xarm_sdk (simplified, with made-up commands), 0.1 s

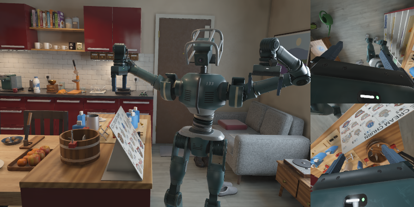R 403 -379 394, 1 0 -100, 100 8 1, 110. L 322 339 424, 0 0 -100, 0 -100 0, 110. Base. Camera 1469 279 564, -91 -38 -20, -39 92 3
right.set_servo_cartesian([402.6, -378.9, 393.6, 179.5, 0.0, 94.6])
right.set_gripper_position(850)
left.set_servo_cartesian([322.4, 339.1, 424.1, 179.9, 0.0, 0.1])
left.set_gripper_position(850)
base.move(0.0, 0.0, 0.0)

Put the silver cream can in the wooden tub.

right.set_servo_cartesian([399.9, -384.1, 391.0, 179.0, -0.2, 93.6])
left.set_servo_cartesian([322.4, 338.6, 424.4, 179.9, 0.0, 0.1])
base.move(0.1, -0.1, 0.0)
